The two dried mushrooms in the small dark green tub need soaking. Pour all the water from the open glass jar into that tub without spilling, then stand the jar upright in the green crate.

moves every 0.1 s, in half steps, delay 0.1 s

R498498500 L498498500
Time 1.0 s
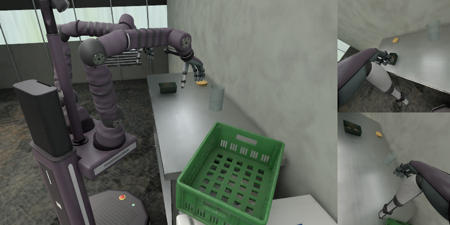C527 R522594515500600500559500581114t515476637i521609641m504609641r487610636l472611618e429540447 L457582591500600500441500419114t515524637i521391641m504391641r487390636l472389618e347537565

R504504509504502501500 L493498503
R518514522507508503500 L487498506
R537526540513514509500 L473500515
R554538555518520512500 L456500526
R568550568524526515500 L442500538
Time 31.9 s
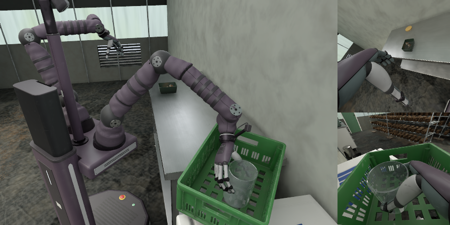C527 R561653403545579458426507434095t517490640i521600641m504600641r487598636l472597621e488558477 L403582625500600500441500419114t515524637i521391641m504391641r487390636l472389618e317539544

Rt499490499i499509500m500509500r500512500l500511499
R498498500t499487497
Rt499486495i500504500
Rt500492497l500503498
Rt500498500
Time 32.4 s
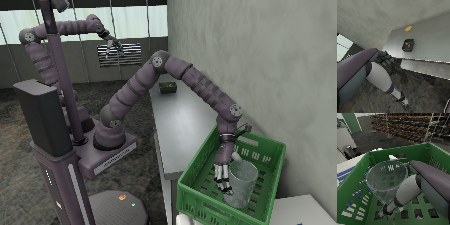C527 R561653403544579458425507434114t515474637i521609641m504609641r487610636l472609619e488558477 L403582625500600500441500419114t515524637i521391641m504391641r487390636l472389618e317539544

Rt500502501
hold
hold
R493480503
R489456506
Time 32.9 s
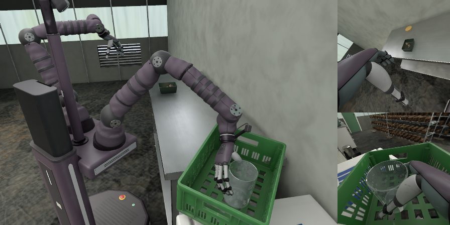C527 R561653403544579458425507434114t515475637i521609641m504610641r487610636l472607620e488558477 L403582625500600500441500419114t515524637i521391641m504391641r487390636l472389618e317539544

R482424511
R475396515
R469378521
R465368522
R460370525
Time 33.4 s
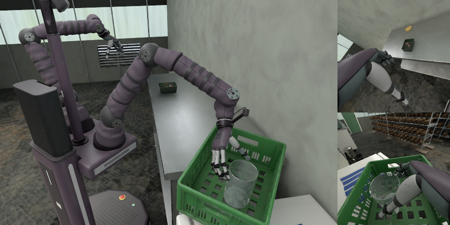C527 R557635406545579459426507433114t515475637i521609641m504610641r487610636l472607620e478549474 L403582625500600500441500419114t515524637i521391641m504391641r487390636l472389618e317539544

R458376528498502500500
R462396529
R466418526
R478448518
hold
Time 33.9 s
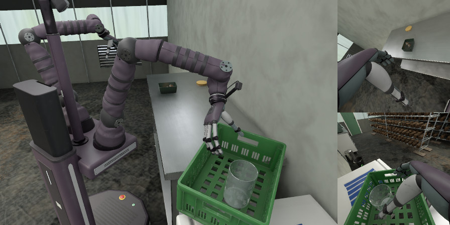C527 R550614411544579458425507434114t515475637i521609641m504610641r487610636l472607620e460542461 L403582625500600500441500419114t515524637i521391641m504391641r487390636l472389618e317539544

hold
hold
hold
R498498500
hold
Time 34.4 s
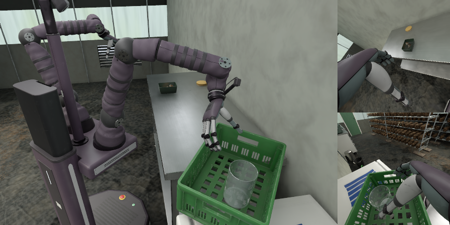C527 R549611412544579458425507434114t515475637i521609641m504610641r487610636l472607620e458541459 L403582625500600500441500419114t515524637i521391641m504391641r487390636l472389618e317539544

hold
R500500500
hold
hold
hold
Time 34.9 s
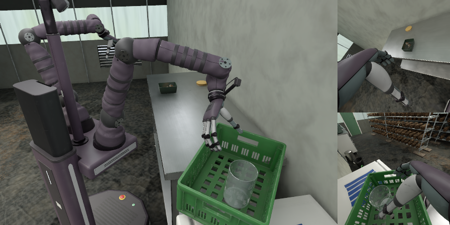C527 R549611412544579458425507434114t515475637i521609641m504610641r487610636l472607620e458541460 L403582625500600500441500419114t515524637i521391641m504391641r487390636l472389618e317539544

hold
hold
hold
hold
hold
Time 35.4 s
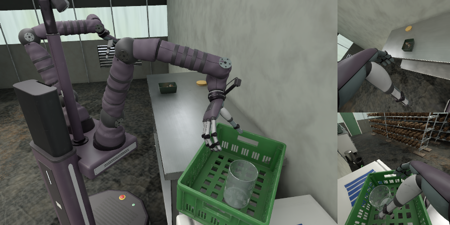C527 R549611412544579458425507434114t515475637i521609641m504610641r487610636l472607620e458541460 L403582625500600500441500419114t515524637i521391641m504391641r487390636l472389618e317539544

hold
hold
hold
hold
hold
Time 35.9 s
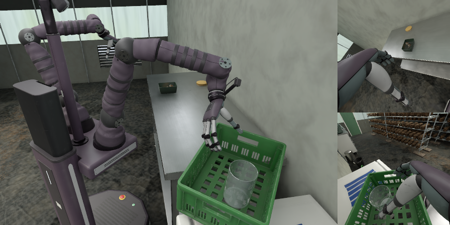C527 R549611412544579458425507434114t515475637i521609641m504610641r487610636l472607620e458541460 L403582625500600500441500419114t515524637i521391641m504391641r487390636l472389618e317539544

hold
hold
hold
hold
hold
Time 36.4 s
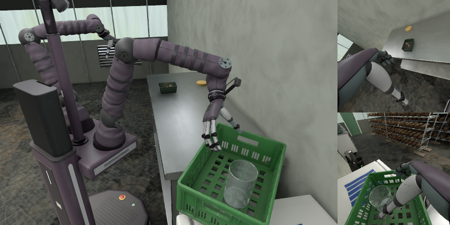C527 R549611412544579458425507434114t515475637i521609641m504610641r487610636l472607620e458541460 L403582625500600500441500419114t515524637i521391641m504391641r487390636l472389618e317539544

done
